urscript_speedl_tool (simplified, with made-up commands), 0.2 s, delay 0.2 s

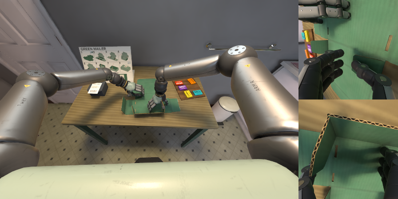R 68 642 412, 0 100 0, -95 0 -30, 126, tips 0 -73 145, 23 71 146, 0 71 146, -23 71 147. L -66 611 507, 69 72 3, -72 69 -4, 15, tips 0 16 144, 23 -18 147, 0 -17 146, -23 -18 146. Base. Camera 1459, 0 80 60, 100 0 0

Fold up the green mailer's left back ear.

right: speedl(in_tool([0.000, 0.000, 0.000, 0.00, 0.00, 0.00]), a=5)
right: rq_move(29)
right: set_thumb([0.000, 0.000, 0.000])
right: set_index([0.000, 0.000, 0.000])
right: set_middle([0.000, 0.000, 0.000])
right: set_ring([0.000, 0.000, 0.000])
left: speedl(in_tool([-0.002, 0.040, -0.110, -0.29, 0.10, -0.03]), a=5)
left: rq_move(208)
left: set_thumb([0.000, 0.009, 0.000])
left: set_index([0.000, 0.000, 0.000])
left: set_middle([0.000, 0.000, 0.000])
left: set_ring([0.000, 0.000, 0.000])
set_base([0.000, 0.000, 0.00])
